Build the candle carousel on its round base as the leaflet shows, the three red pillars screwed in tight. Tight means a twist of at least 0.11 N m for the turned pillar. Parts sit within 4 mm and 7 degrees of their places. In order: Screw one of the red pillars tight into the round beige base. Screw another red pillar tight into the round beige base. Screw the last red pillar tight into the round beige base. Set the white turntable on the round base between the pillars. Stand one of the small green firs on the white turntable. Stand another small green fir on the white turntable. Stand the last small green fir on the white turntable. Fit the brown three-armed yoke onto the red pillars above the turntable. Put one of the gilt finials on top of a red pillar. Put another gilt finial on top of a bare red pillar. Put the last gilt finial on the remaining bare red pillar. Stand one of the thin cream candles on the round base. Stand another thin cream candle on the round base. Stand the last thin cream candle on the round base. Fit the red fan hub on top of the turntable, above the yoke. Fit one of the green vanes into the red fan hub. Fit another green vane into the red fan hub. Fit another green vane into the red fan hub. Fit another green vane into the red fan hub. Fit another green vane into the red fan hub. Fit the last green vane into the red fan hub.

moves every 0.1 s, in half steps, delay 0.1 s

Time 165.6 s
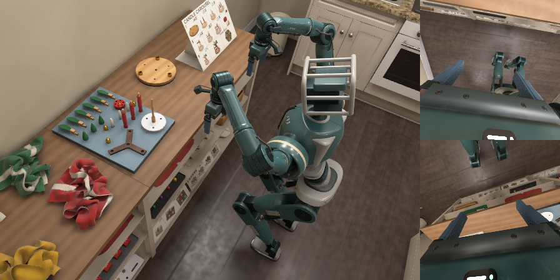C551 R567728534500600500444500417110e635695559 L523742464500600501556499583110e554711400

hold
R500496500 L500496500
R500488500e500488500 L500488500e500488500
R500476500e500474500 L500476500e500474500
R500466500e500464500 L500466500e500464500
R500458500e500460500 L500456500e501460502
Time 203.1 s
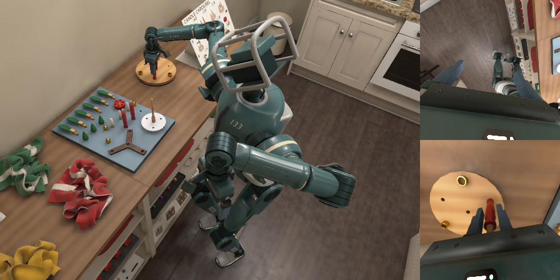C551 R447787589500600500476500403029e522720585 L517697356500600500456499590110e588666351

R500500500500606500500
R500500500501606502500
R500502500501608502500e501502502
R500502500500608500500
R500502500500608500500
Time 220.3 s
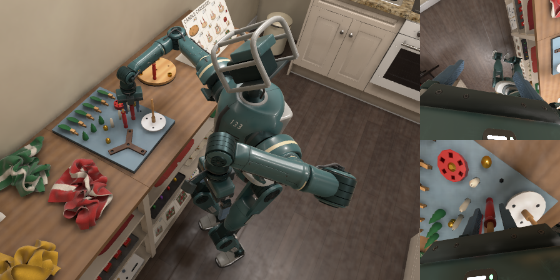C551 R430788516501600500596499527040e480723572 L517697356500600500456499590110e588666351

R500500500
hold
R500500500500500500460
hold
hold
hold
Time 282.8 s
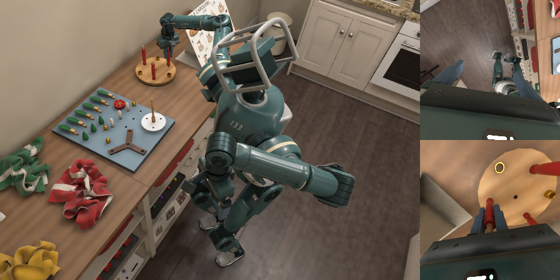C551 R463785617499600500419500442019e529711585 L517697356500600500456499590110e588666352

R500506500
hold
hold
hold
R500500500500518500500
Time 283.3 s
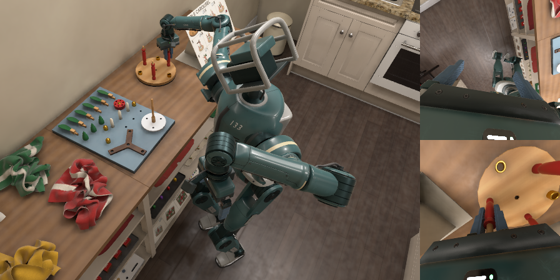C551 R463786617499600500419500442019e529712585 L517697356500600500456499590110e588666352

R500502500500556500500
R499502498502584499500
R499504498502592499500
R500504500500594500500
R498504501500594500500
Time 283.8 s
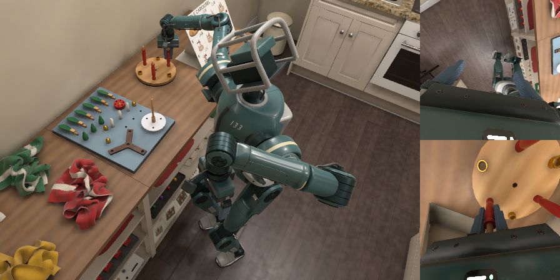C551 R463786617500600500400500493019e528709584 L517697356499600500456499590110e588666352

R498504501502592499500
R497502500502592499500
R497504500500594500500
R497504500500594500500
R498502501500592500500
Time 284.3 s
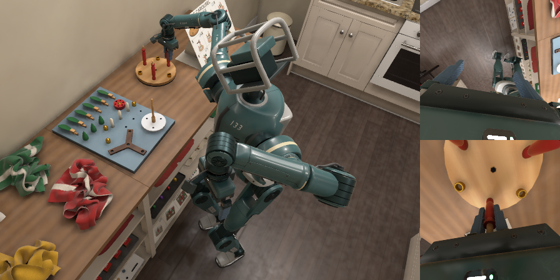C551 R463787617500600500432500574019e526705584 L517697356499600500456499590110e588666352

R498502501500592500500
R497502500500594500500
R497502500500594500500
R498504501500592500500
R498502501500592500500
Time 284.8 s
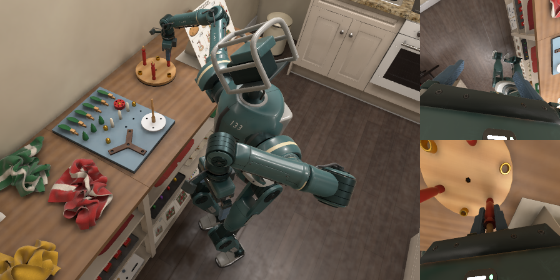C551 R463787617500600500515500599019e523700582 L517697356499600500456499590110e588666352

R498502501500594500500
R498504501500594500500
R498504501500594500500
R498502501500594500500
R498502501500592500500
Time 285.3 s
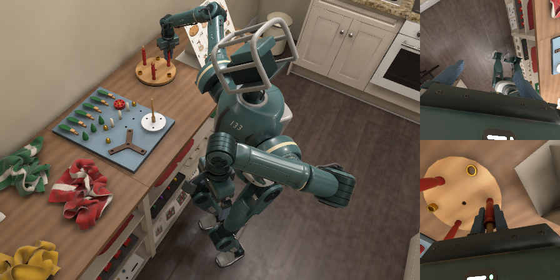C551 R463787617500600499586501550019e519695581 L517697356499600501456499590110e588666352

R498502501500574500500
R498502501501538502500
hold
hold
hold
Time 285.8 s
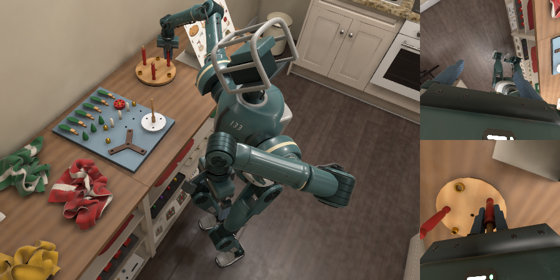C551 R463787617500600500600500500019e516692579 L517697356500600500456499590110e588666352

R500500500500500500500
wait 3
R498502501500456500510
R498504501500414500500
R500502500501400502500
R500500500501398502500
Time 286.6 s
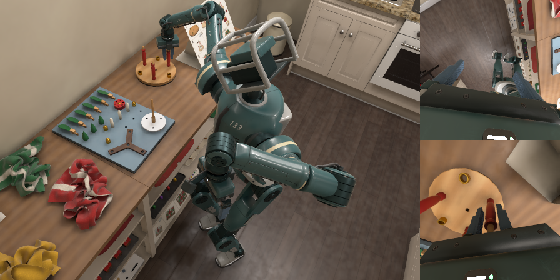C551 R463787617499600500591501541029e517694580 L517697356500600500456499590110e588666352

R500500500500398500500
R500500500500400500500e517524510
R500502500500400500500
R501500502500400500500
R500500500500398500500
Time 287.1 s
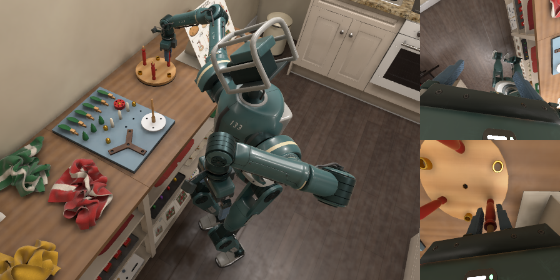C551 R463787617499600500518501598029e522699582 L517697356500600500456499590110e588666352

R500500500500398500500
R500500500500400500500
R500500500498400501500e514522505
R500502500500398500500
R500502500500398500500
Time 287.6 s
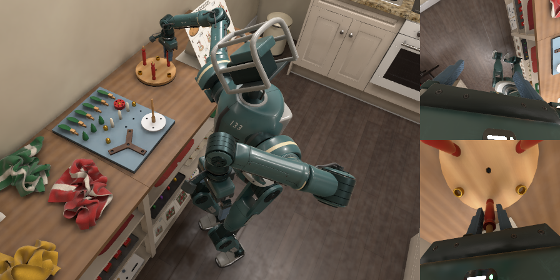C551 R463787617499600499429500570029e524703583 L517697356500600501456499590110e588666352

R502500499500400500500
R500500500500400500500
R500500500500398500500e505516504
R500500500500398500500
R500500500498400501500
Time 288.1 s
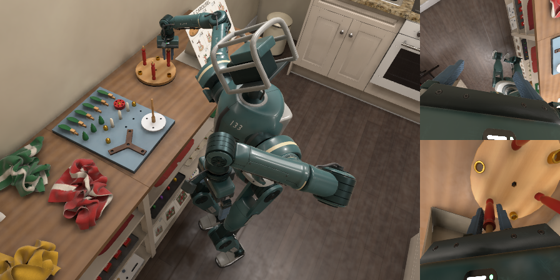C551 R463787617500600499402500481029e526707584 L517697356500600500456499590110e588666352

R500500500500406500500
R500500500500442500500
R499500498500480500500
hold
R500500500
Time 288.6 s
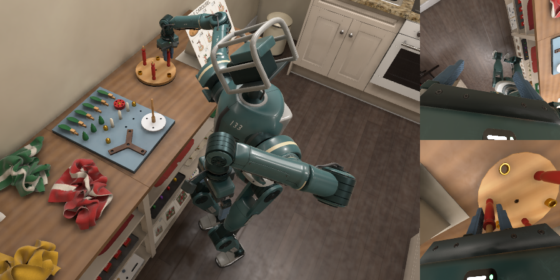C551 R463787617500600499426500432029e527708584 L517697356500600500456499590110e588666352

R500500500500508500471
R500500500500544500500e498502501
R500500500500582500500
R500500500500598500500
R500500500500602500500
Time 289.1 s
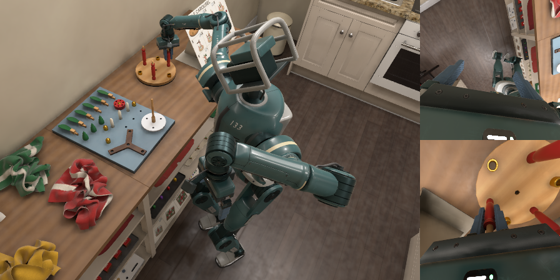C551 R463787617500600499405500468019e527708584 L517697356499600500456499590110e588666352

R500500500502602499500e494492499
R500500500502602499500
R500500500502602499500
R500500500500602497500
R500500500500602497500
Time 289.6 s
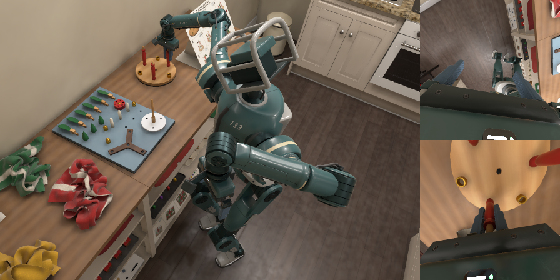C551 R463787617499600499421500561019e525704584 L517697356500600500456499590110e588666352

R500500500500602497500e490490497
R500500500500602497500
R498500501500602497500
R498500501500602497500
R500500500499600498500
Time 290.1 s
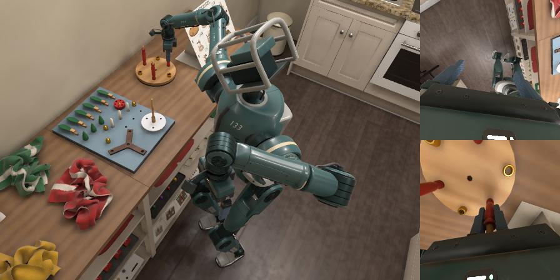C551 R463787617499600500506500600019e523700582 L517697356499600500456499590110e588667352

R499500498499600498500e488490497
R499500498498602497500
R500500500499602498500
R500498500499602498500
R500498500499602498500e484488495
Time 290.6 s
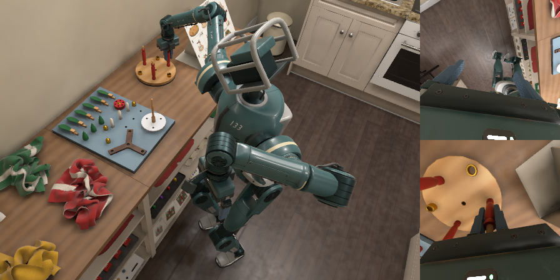C551 R463788617499600500586501551019e519696581 L517697356500600500456499590110e588667352

R500498500499594498500
R500498500499558498500
R500498500499520498500
hold
hold
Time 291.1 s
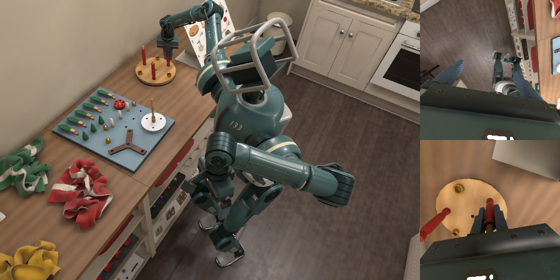C551 R463788617500600500600500498019e516693580 L517697356500600500456499590110e588667352

hold
hold
R500496497
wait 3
R502498499497458500510
R502498499497414500500
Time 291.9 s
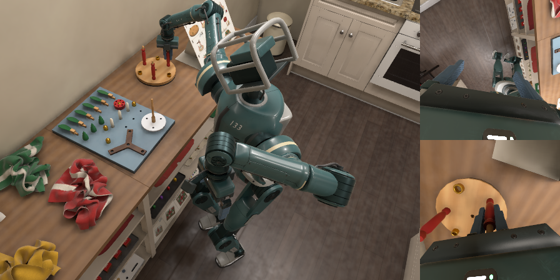C551 R463788617500600500600500503020e516693579 L517697356500600500456499590110e588667352

R500500500500400500500
R500502500500398500500
R500500500499398498500e520520507
R500500500499398498500
R500502500500398500500
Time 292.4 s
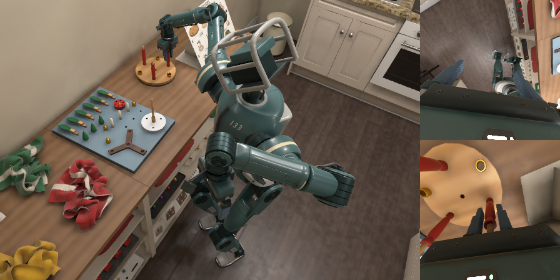C551 R463787617501600500555500583029e520697581 L517697356500600500456499590110e588666352

R500502500500398500500
R500500500500398500500
R500500500498398501500
R502500499500398500500e514516505
R501500502500400500500
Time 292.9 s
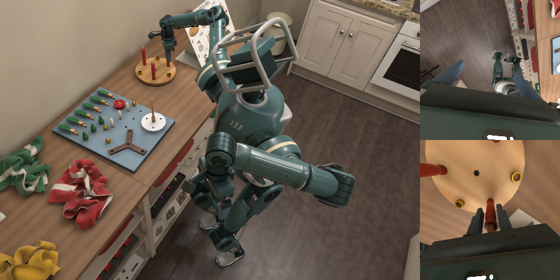C551 R463787617500600500461500592029e523701583 L517697356500600500456499590110e588666352

R500500500500400500500
R500500500500398500500
R500500500500398500500e511518505
R500500500499398498500
R500500500499398498500
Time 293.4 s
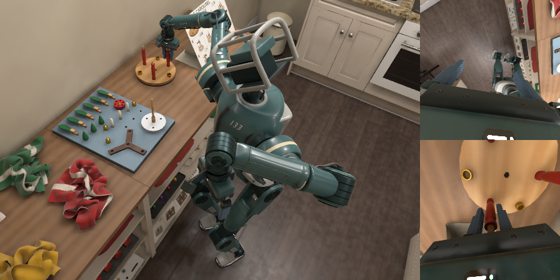C551 R463787617500600501402499520029e526705584 L517697356500600500456499590110e588666352

R500500500500398500500
R500500500500398500500e507514502
R500500500500406500500
R498500501500442500500
R499500498
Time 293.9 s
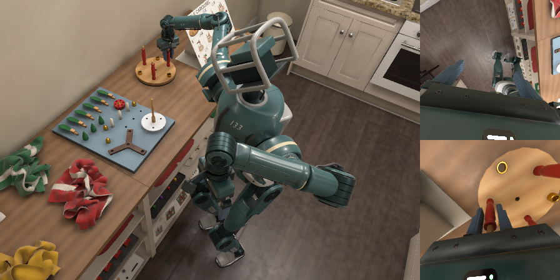C551 R463787617499600501424500435029e528708584 L517697356500600500456499590110e588666352

hold
R500500500500500500500
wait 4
R500502500
hold
hold
